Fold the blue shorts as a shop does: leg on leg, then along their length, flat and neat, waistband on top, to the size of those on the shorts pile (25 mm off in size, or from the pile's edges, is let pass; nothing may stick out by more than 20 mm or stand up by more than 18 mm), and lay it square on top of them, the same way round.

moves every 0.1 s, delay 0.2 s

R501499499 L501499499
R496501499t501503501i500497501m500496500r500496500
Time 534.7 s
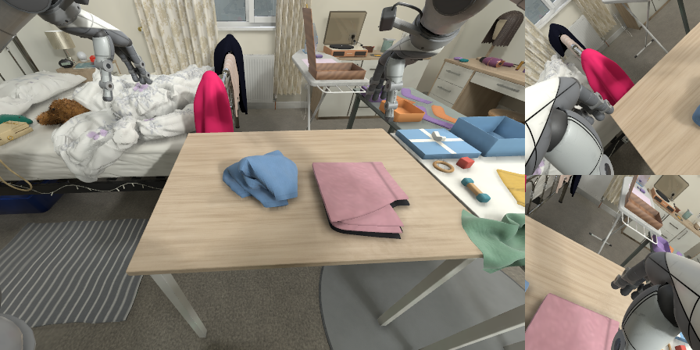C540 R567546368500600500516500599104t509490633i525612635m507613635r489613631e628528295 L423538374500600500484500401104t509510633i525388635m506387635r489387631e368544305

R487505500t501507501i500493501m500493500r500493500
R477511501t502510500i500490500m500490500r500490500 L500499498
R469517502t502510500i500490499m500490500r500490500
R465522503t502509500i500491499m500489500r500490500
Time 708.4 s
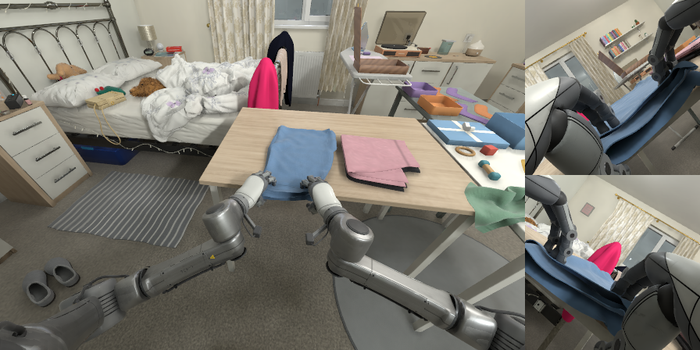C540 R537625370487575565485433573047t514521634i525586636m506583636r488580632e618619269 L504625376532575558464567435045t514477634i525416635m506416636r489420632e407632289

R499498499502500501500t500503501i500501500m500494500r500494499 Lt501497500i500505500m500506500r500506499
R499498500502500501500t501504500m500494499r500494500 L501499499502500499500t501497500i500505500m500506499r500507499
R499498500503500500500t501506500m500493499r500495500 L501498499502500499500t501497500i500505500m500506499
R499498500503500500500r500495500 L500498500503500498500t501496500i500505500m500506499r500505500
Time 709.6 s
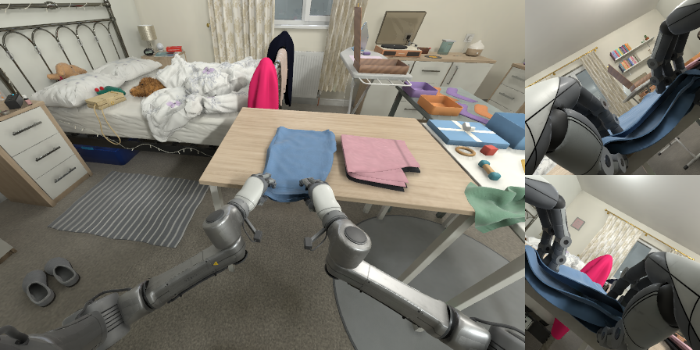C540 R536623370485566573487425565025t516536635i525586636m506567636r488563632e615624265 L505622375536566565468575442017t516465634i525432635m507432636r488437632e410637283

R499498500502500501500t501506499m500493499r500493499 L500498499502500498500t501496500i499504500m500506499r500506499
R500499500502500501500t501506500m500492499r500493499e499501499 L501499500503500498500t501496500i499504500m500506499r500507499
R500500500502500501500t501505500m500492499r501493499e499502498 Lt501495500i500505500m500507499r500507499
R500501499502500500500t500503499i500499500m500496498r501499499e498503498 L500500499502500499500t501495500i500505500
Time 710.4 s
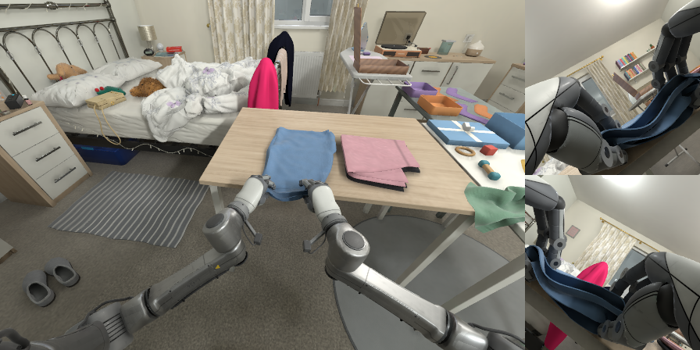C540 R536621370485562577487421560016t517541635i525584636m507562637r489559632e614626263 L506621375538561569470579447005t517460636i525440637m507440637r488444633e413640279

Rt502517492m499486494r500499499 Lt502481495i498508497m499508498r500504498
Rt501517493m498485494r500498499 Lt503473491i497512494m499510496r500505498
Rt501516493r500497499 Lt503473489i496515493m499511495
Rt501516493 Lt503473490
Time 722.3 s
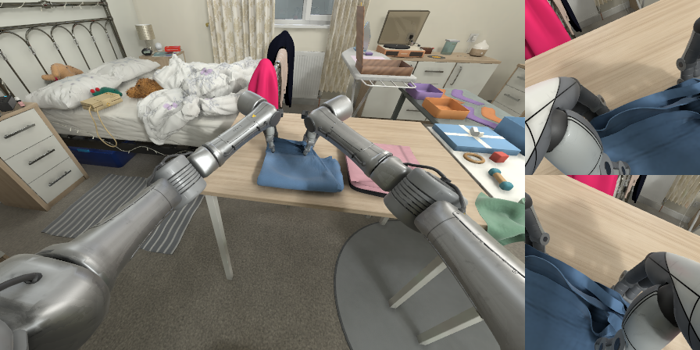C540 R543616428474596497516508598036t514524634i524576635m507576635r489576631e580576320 L512616433524596489485492401036t514475634i525423635m507424635r489424631e450582338

R500496501512500498500 L500496501512500498500
R500494501511500498500 L500495501512500498500
R501492501511500499500 L500492502511500498500
R502488502510500499500e506505496 L499489502510500498500
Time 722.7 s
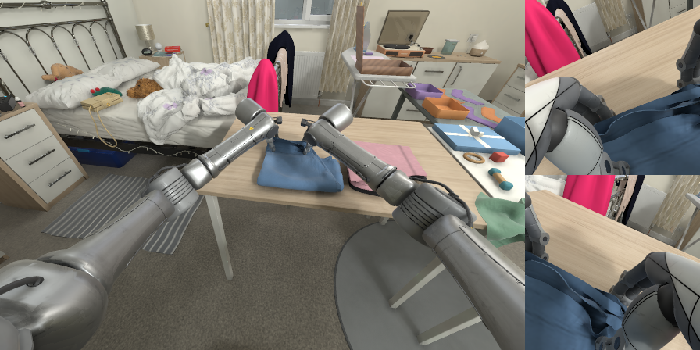C540 R543615430476596513516490598034t514525634i524576635m507576635r489576631e586583316 L512615435527596505485509402034t514474634i525424635m507424635r489424631e444589336

R505483500509500499500e509501497 L496483502509500498500
R508477498508500499500 L492478501508500498500
R515471495506500499500 L485470500506500499500e484493502
R521463492504500499500 L478463498504500499500
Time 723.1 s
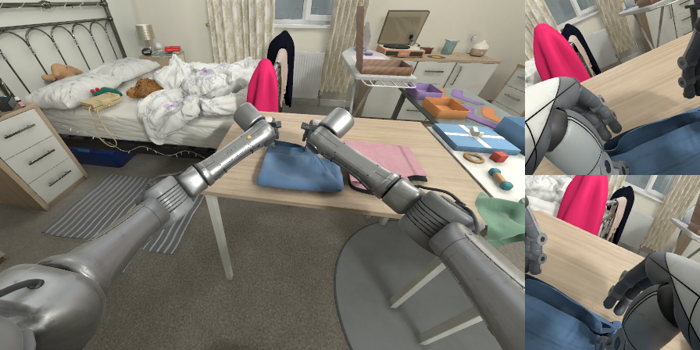C540 R544610431478594527515476596034t514525634i524576635m507576635r489576631e590586314 L511610436529594519485524404034t514474634i525424635m507424635r489424631e441593334

R518469492 L480469498
R509484495501500500500 L490484498
hold
L500500500
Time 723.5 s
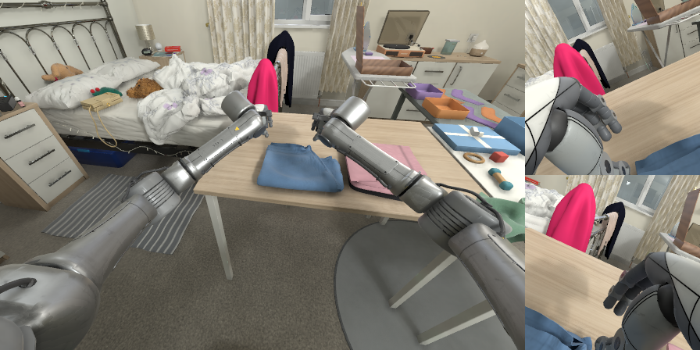C540 R552597429479592533515469594034t514525634i524576635m507576635r489576631e598583312 L504597437531592525486531406034t514474634i525424635m507424635r489424631e433590335

R499499499
hold
R497500497498500499500t500503500i500496500m500497500r500496500
R493503496496501498500t501507500i500493500m500493500r500493500
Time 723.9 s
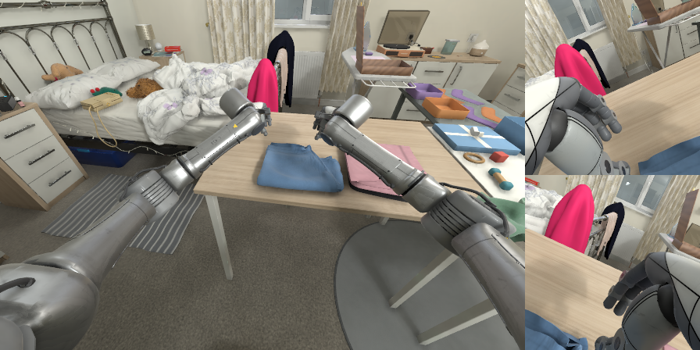C540 R552597429479592533515469594034t514525634i524576635m507576635r489576631e598583311 L504597437531592525485531406034t514474634i525424635m507424635r489424631e432590335

R488507494492503497500t501509500i500495500m500491500r500495500
R484511492489504495500t500503500i500495500m500496500r500495500
R483514492487505494500t500502500i500495500m500496500r500496500
R485517493486505494500t500502500
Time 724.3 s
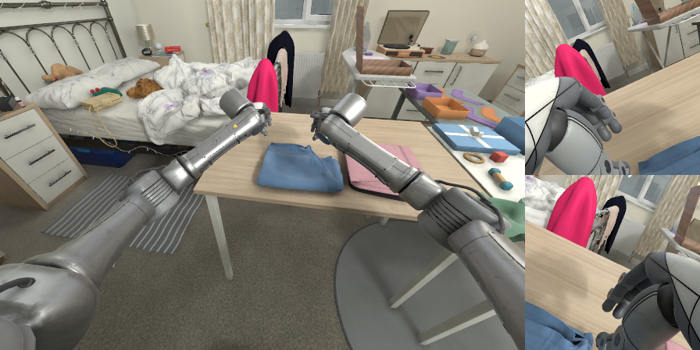C540 R549599428482594528516475595022t515531634i524570635m507570635r489570631e596582313 L504597437531592525485531406034t514474634i525424635m507424635r489424631e432590335

R488520494487505494500
R492522495489505495500t500505499i500496499
R494520497492504497500t500500501i501500500
R497517498495503498500t500501500i500499500
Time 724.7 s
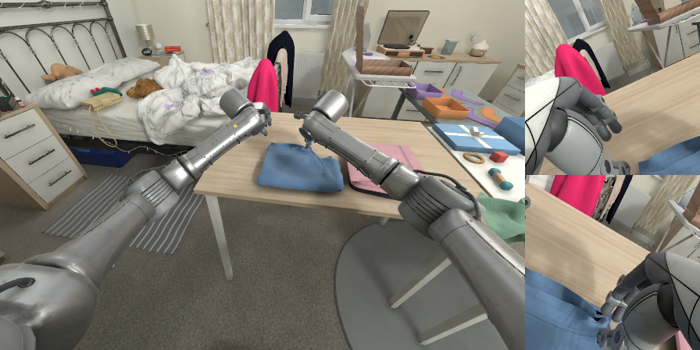C540 R544606424492599510522492597015t516534634i524565636m507566635r489567631e586578318 L504597437531592525485531406034t514474634i525424635m507424635r489424631e433590335

R499513498t500499500i500502500
R500512498e496503500
R500510499500500500500e497501500
R501508499
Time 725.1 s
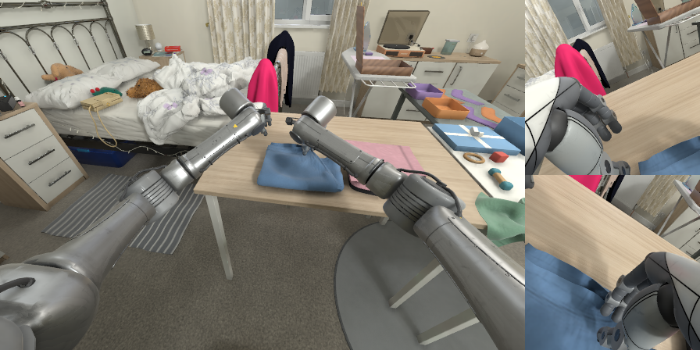C540 R542614423495600502526499597013t516536634i525564635m507566635r489567631e580579319 L504597437531592525485531406034t514474634i525424635m507424635r489424631e433590335

R500505499t500503500i500499500r500497500
Rt500507498i500498499m500498499r500494500 L500499499
Rt501509498i500496499
Rt500507498
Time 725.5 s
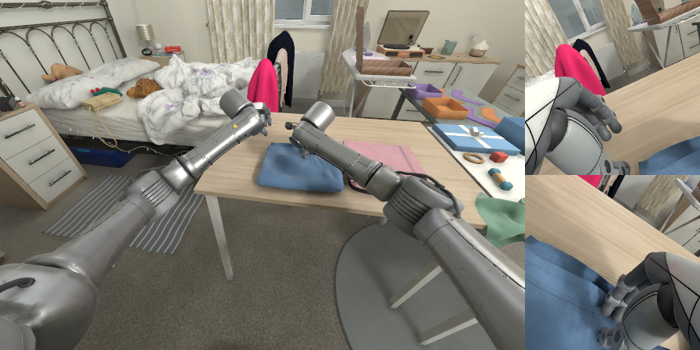C540 R542618424495600502526499597013t516536634i524564635m507566635r489566631e580580319 L504597437531592525485531406034t514474634i525424635m507424635r489424631e433590335

Rt500502499i500499500
Rt499499501i500501501m500500501r500499500
Rt499497501i500502501
Rt499497501
Rr500498500
Rt498494502i501505502m500504502r500503501
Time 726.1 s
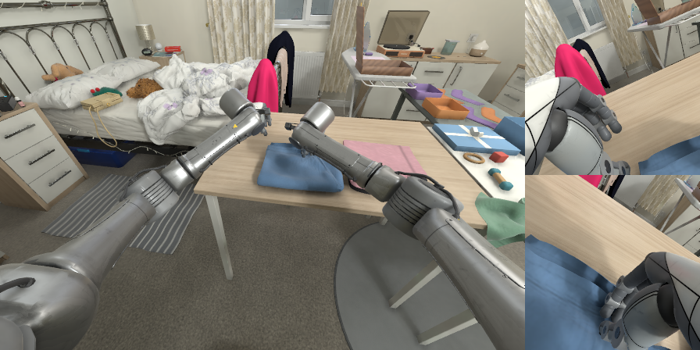C540 R542618424495600502526499597004t517542633i524562634m507563635r489560631e580580319 L504597437531592525485531406034t514474634i525424635m507424635r489424631e432590335

R501500499t495476505i501523505m500523504r500524504
R501500500t493459503i501539503m500539503r500539503
R501501500t493454499i500540499m500541499r500540500
R501503500t493454493i499536493m500534496r500525498
R501504500t495465490i499525492m500528494r500516497
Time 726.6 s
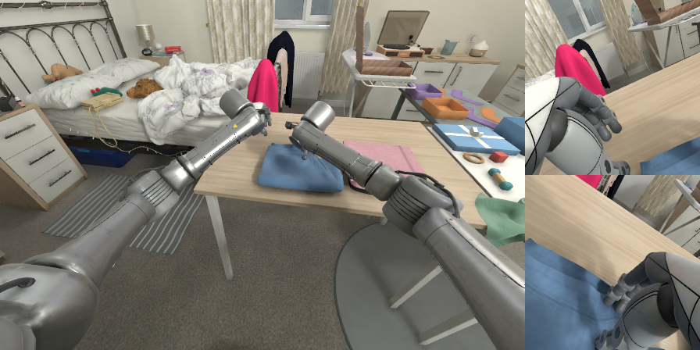C540 R542617424495600503526499597052t513521638i526592639m507587638r489590635e580579319 L504597437531592525485531406034t514474634i525424635m507424635r489424631e433590335

R500502500t497477492i499513496m500514497r500509497
R500499500i500497501m500501500r500505498
R500498500t499496498i500493503m500494502
R501499500t500499500m500494502
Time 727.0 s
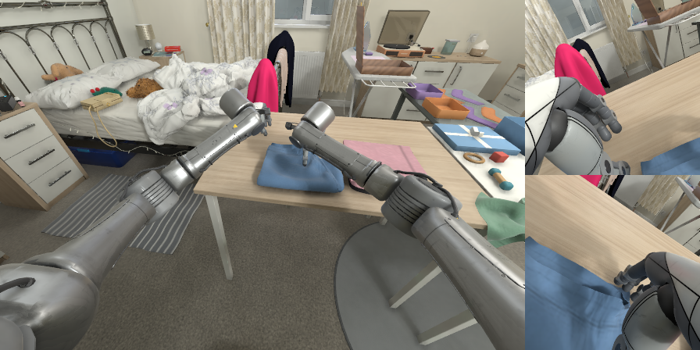C540 R543619424495600502526499597104t507479629i524620632m507620633r489612632e579579319 L504597437531592525485530406034t514474634i525424635m507424635r489424631e432590335

R501499500t501505502i500497501
R501499500t501511505
R500499500t502513505m500499500
R500499501t502512504
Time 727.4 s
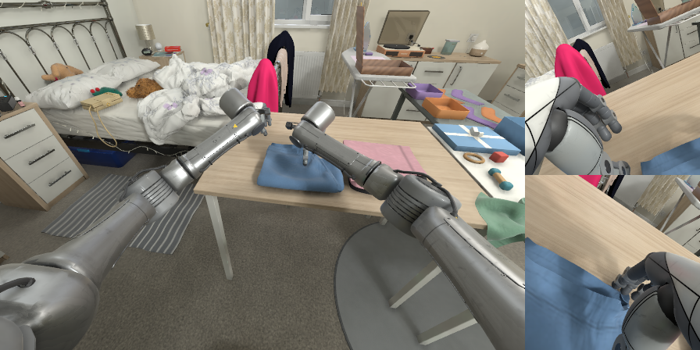C540 R543618425495600502526499597104t507479629i524613635m507614635r489613631e578579319 L504597437531592525485531406034t514474634i525424635m507424635r489424631e432590335

Rt501509503
R501499500t501507502
R501500500t501506502
R501500501
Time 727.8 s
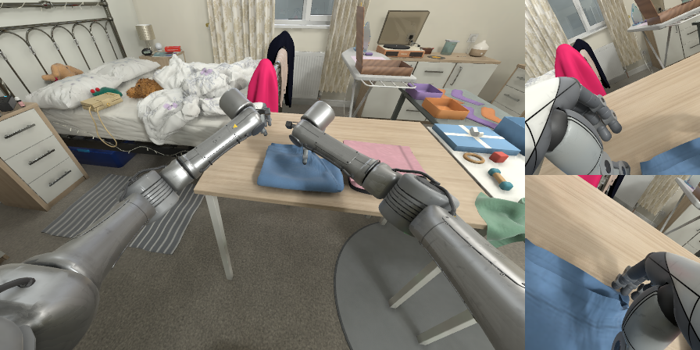C540 R543618426495600502526499597104t509489633i524612635m507613635r489613631e578578320 L504597437531592525485531406034t514474634i525424635m507424635r489424631e432590335

R501500501
hold
R501500500t500504501
R501500501
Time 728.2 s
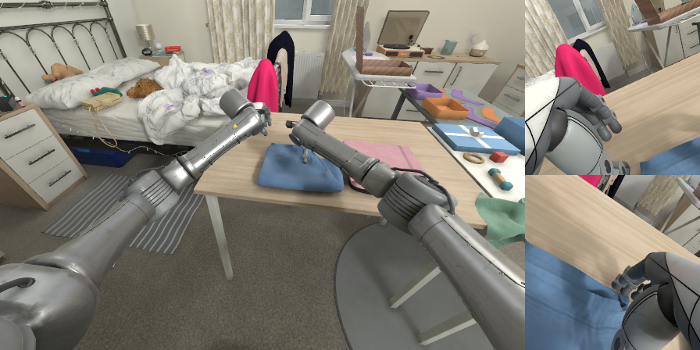C540 R543618427495600502526500597104t509491633i524612635m507613635r489613631e577578320 L504597437531592525485531406034t514474634i525424635m507424635r489424631e433590335

R501500501t500503501
R501500501
R502500501
hold
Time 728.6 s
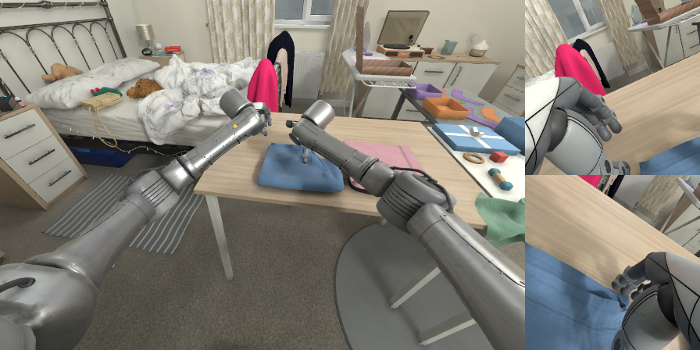C540 R543618427495600502526500597104t509490633i524612635m507613635r489613631e576577320 L504597437531592525485531406034t514474634i525424635m507424635r489424631e433590335

R501500500
R501500500
R501500501
hold
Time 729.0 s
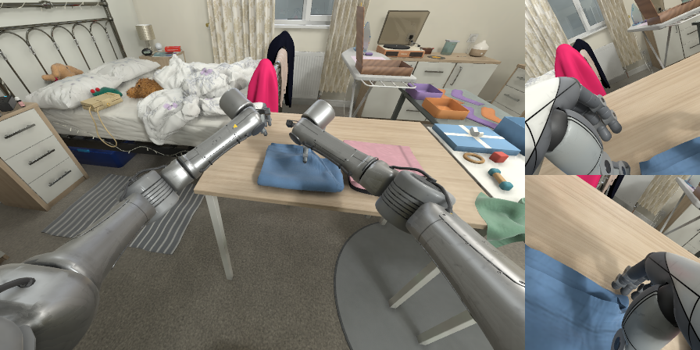C540 R543618428495600502526499597104t509490633i524612635m507613635r489613631e576577320 L504597437531592525485531406034t514474634i525424635m507424635r489424631e433590335

R501500500
R501500500
R501499501
R501499501
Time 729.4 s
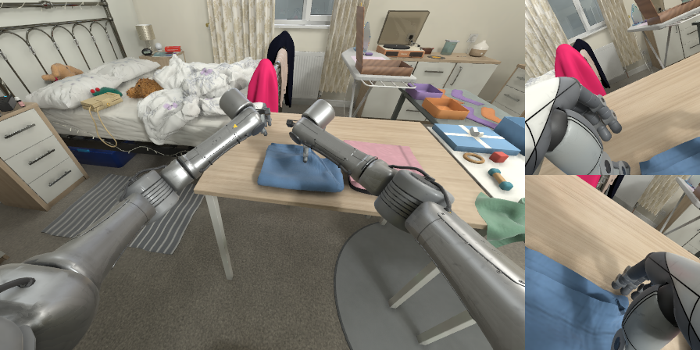C540 R544618429495600502526500597104t509490633i524612635m507613635r489613631e575577321 L504597437531592525485531406034t514474634i525424635m507424635r489424631e433590335

hold
hold
R500500499
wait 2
R501493499i500494501m500496500r500496500
R502486498t501507501i500490501m500493500r500493500
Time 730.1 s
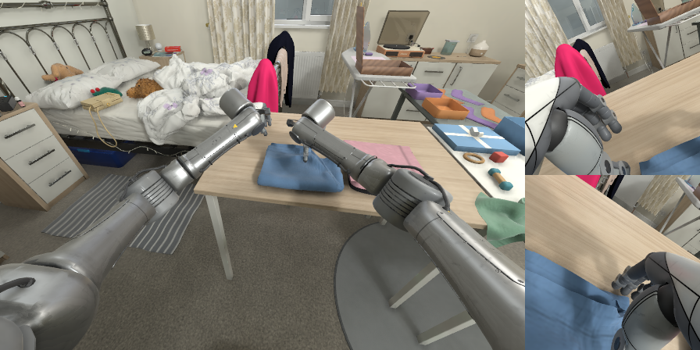C540 R544618429495600502526500597104t509490633i524612635m507613635r489613631e574576321 L504597437531592525485531406034t514474634i525424635m507424635r489424631e433590335

R505478495501499500500t501509500i500489500m500490500r500490500
R509473492501498500500t502509500i501490500m500489500r500490500
R515473489502497499500t502509500i501490500m500489500r500490500
R520478486502496499500t502510500i500490500m500489500r500490500
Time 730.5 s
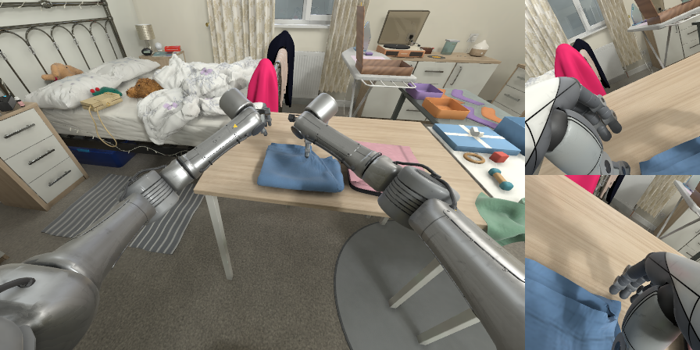C540 R545612428496600503525499597087t510499634i524601635m507604635r489604631e576575321 L504597437531592525485530406034t514474634i525424635m507424635r489424631e433590335

R523484485502496499500t502511500i500490500m500490500r500489500
R525488484502496499500t502510500i500490500m500490500r500489500e530501491
R526491484501497499500t502510500i500489500m500489500r500489500e530500488
R527494483501497500500t502510500i500489500m500489500r500489500
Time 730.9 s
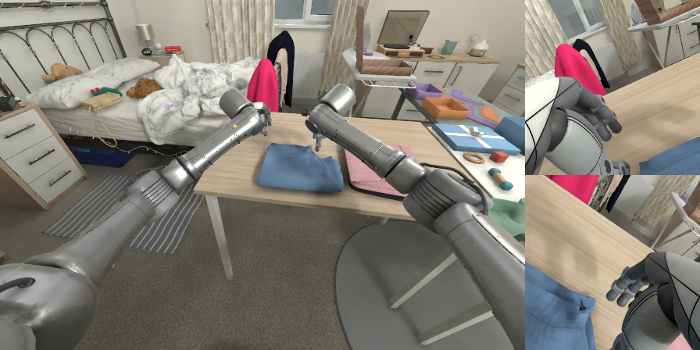C540 R553604423497600506520495598061t512511634i525588636m507590635r489590631e588575318 L504597437531592525485531406034t514474634i525424635m507424635r489424631e432590335

R522496486t502509500i500489500m500489500r500489500
R516498490500498500500t502509500i500489500m500489500r500489500
R508498495t502509500i500494500m500489500r500490500
Rt502510500i500494500m500495500r500495500
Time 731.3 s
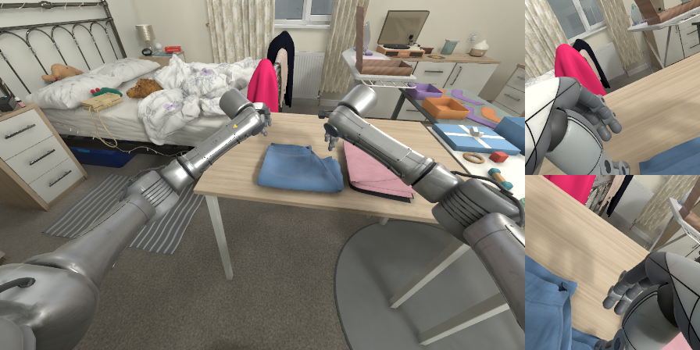C540 R563602418497600508517493598035t514523634i525574636m507576635r489576631e601576313 L503597437531592525485531406034t514474634i525424635m507424635r489424631e432590335

Rt501508500m500495500r500495500
Rt500506498i499493498m500497499
Rt500499500i500499500m500499500r500499500
Rt500500501m500499500r500499500 L501499499t500498500m500502500r500502500
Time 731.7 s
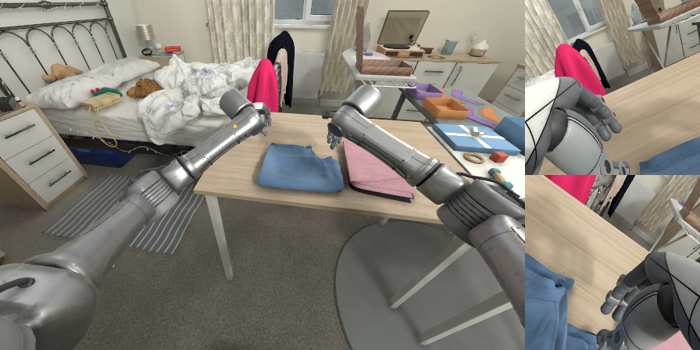C540 R565602417497600507516493599016t516534634i525566636m507567635r489567631e603576311 L504597437531592525485530406034t514474634i525424635m507424635r489424631e432590335

R501500498t500506499i500497499m500498500 L506500498499501502500t501494500i500504500m500505500r500505500
R501502497t502518494i499490496m500494498 L512501498497503505500t501491500i500507500m500508500r500509500
R502504496499500500500t500499500i500501500m500501500 L520505498495504507500t502490500i500510500m500510500r500510500
R502506495498500501500t499494502m500502501 L526508497494506509500t501496500i500511500m500505500r500505500
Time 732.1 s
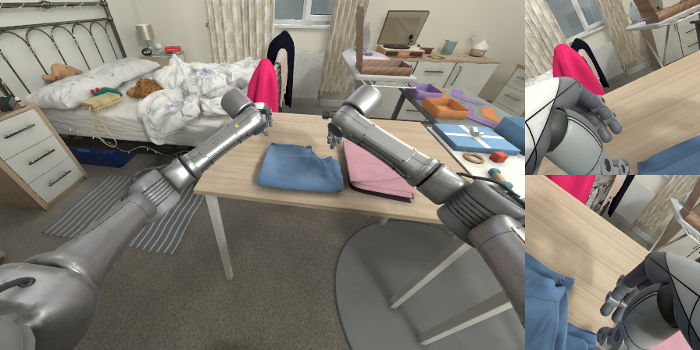C540 R565602417497600507516493599009t517538633i525562635m507565635r489566631e603576311 L505597437529593524484529406027t515471634i525426635m507428635r489427631e433589335

R503508495498500501500r500501500 L527511497493506511500t501496500i500504500m500505500r500505500
R502510495498500501500 L526512497493506511500t501497500i500504500m500503500
R502511494498500501500 L523514497492506511500t500495498i499501499m500502499
R502512494 L520516497493506510500t500499500i500501500m500501500
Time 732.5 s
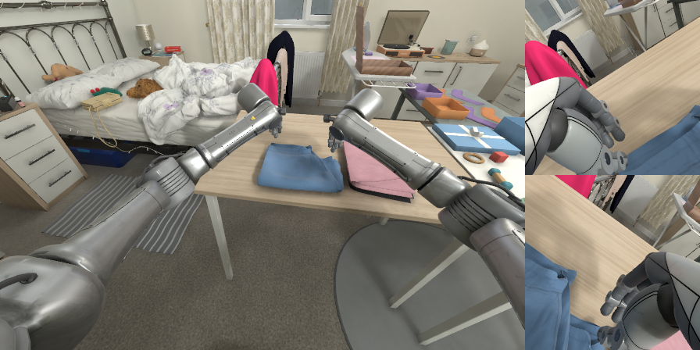C540 R566605415496600505516496599013t516536634i525565635m507565635r489566631e604578311 L515602436517598513473517405011t516463634i525436635m507436635r489436632e443582338

R502514494499500501500 L517518497495504507500t500499500m500501500
R501515494 L514521497497502504500t500493498i500504499m500503499
R501512495 L510518497499501502500t500500501i500500501m500501500
R501511496 L506515497t500499500i499500500
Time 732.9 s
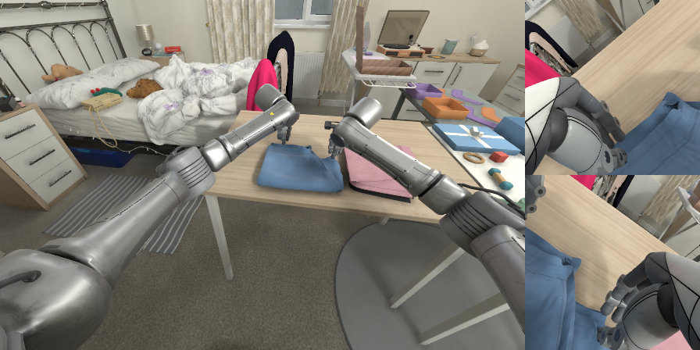C540 R567611413495600503516498599013t516536634i525565635m507566635r489567631e605581309 L522609435506600503465505406007t517461634i525437635m507438635r489438632e457576340

R500510498 L502512498t499504501i500499501m500499501
R498511499 L500512498
R499510499 L499510498
R500508499 L499507498
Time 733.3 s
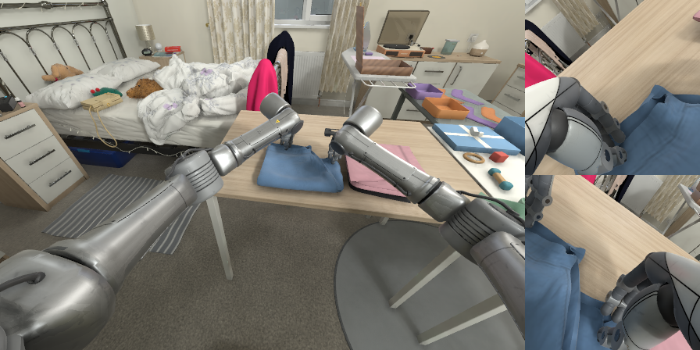C540 R567616412495600503516498599013t516536634i525565635m507566635r489567631e606584307 L525616434504600502464503407004t517459634i524438635m507439635r489438632e461577339

R500503499 L499503498
Lm500499500
R499501499i500501500 L499503499
Rm500501500
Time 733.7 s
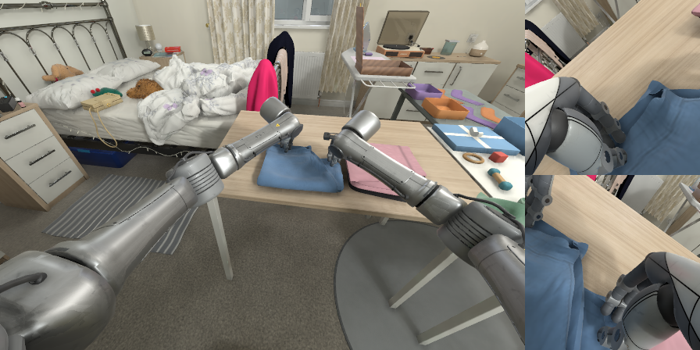C540 R567619412495600503516498599013t516536634i525565635m507565635r489567631e605586307 L525619435505600502464504407006t517460634i525438636m507439635r489438632e462579338

Rt500499501 Li500500499
Lt500501501
hold
L499502497
Rt500498500 L498502495
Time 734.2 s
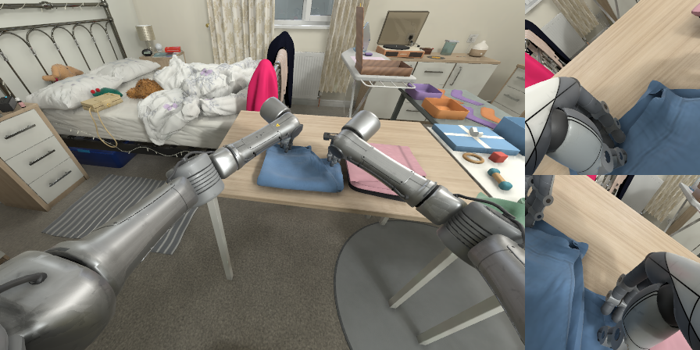C540 R567619412495600503516498599013t516536634i525566635m507566635r489567631e605586307 L525619435505600502464504407006t517460634i525438635m507439635r489438632e462579339

L498502494i500501501
Ri500500501 L498502493
Rt500498501 L498502493t499503501m499500501
L498502493t499504501
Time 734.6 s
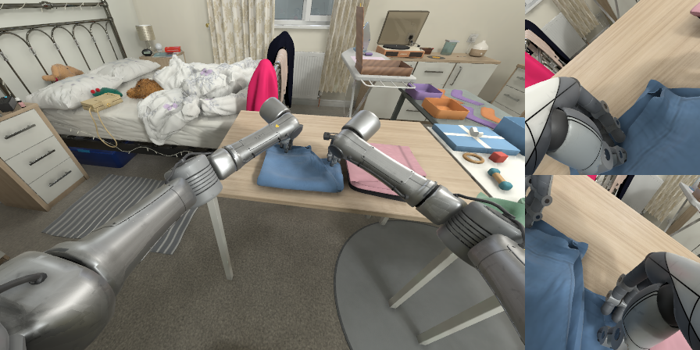C540 R567619412495600502516498599013t516536634i525566635m507566635r489567631e605586307 L525619434505600502464504407005t517459634i525438635m507438635r489438632e460580338

L498503494
Rt500497500 L498503494
L498503493t499504500
L498503493i500500499m501500500
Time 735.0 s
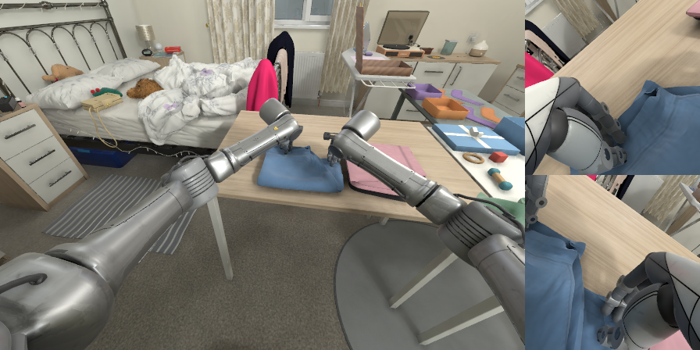C540 R567619412495600503516498599013t516536635i525565636m507566635r489567631e605586307 L525619432505600503464504407005t517460635i525439636m506438636r489438632e458582338

hold
Ri500501500 Lt499504501
hold
Ri500501499
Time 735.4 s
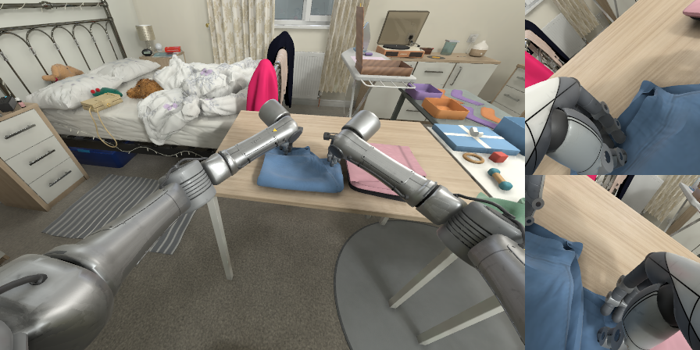C540 R567619412495600503516498599014t516535634i525565636m507566635r489567631e605586307 L525619430505600502464504407006t517460634i525439635m507438635r489438632e456583338

L499502498
L499499496
Rt500499500i500501500r500499500 L498496492i500499501
Rt500504499i500498500m500499500r500495500 L497496486500503500500e487503501
Rt501509498i499496499m500497499 L496497481500505500500
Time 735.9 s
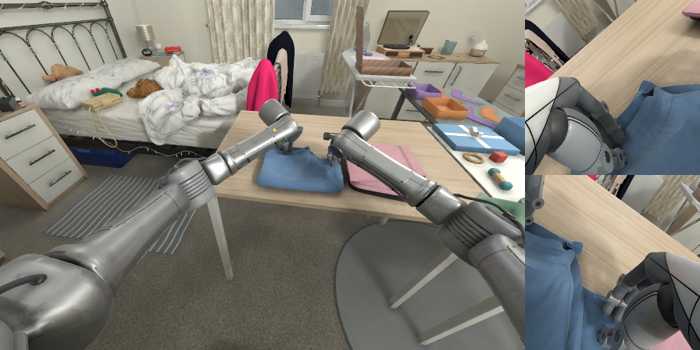C540 R567619412495600503516498599014t516535634i525566635m507566635r489567631e605586307 L525618429505600502464504407007t516462635i525439635m507438636r489438632e456583338

Rt501511497i499495499r500496500 L496499479499506500500i500501500
Rt500508498 L497499478499506500500t500501500
Rt500503499r500499500 L497499478499505500500t500500501
Rt499500500i500499500r500499500 L497499478499505500500t500500501
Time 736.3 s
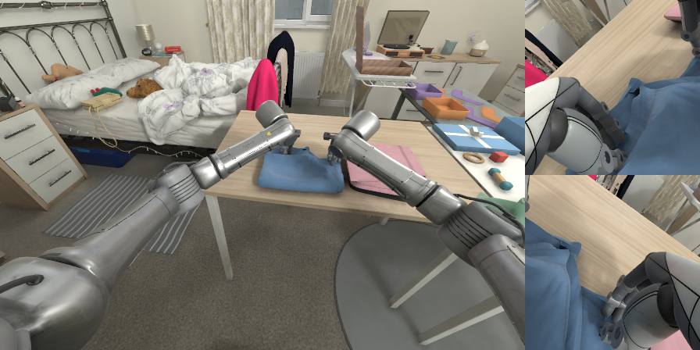C540 R567619412495600502516498599004t517542632i524563634m507564634r489562631e605586307 L524617422505600502458504409008t516463635i525438636m507438636r489438632e449586337

Rt499498500i501500500r500499500 L497500478499505500500t500501500
Rt499497501i501501500r500499500 L497500479499505500500t500501500
Rt499497501 L497500479499505501500
Ri500502501m500501501 L497499478499505501500t500502500
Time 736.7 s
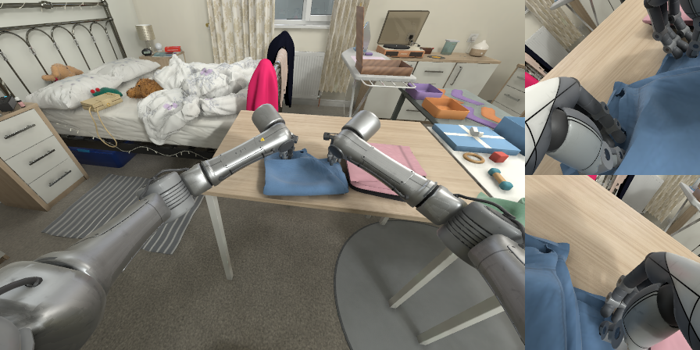C540 R567619412495600502516498599005t517542632i525562634m507563634r489560631e605586307 L522617413505600501451503413006t517460635i525438636m507438636r489438632e442590336

Rt499497501 L497500478499505500500
L497500479499504500500
L497500479499503500500t499504501
Rr500499500 L498500478
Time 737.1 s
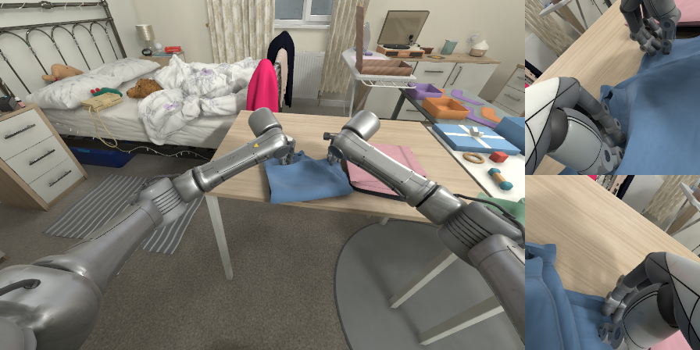C540 R567619412495600502516498599008t517540633i525564635m507564635r489560631e605586307 L521617404504600500445502416005t517459634i525438636m507438636r489438632e437594334

L497499478i500500499
L497500478
L497500479
L498500479
